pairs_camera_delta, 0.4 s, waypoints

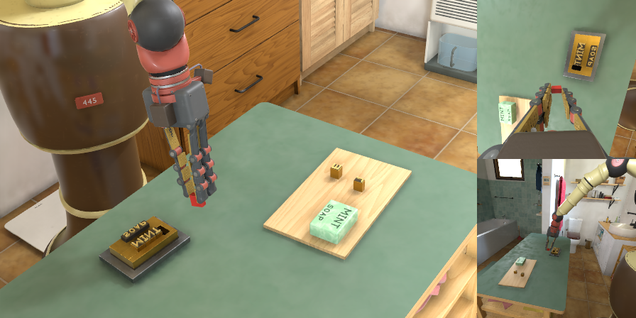R -71 45 1137, 19 90 40, -84 -7 54, 23. Camera 1592, -7 -81 -58

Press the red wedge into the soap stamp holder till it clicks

position x=-55 y=+31 z=-4 rotation rx=+12.5 ry=+5.3 rz=+11.1 grip=-8
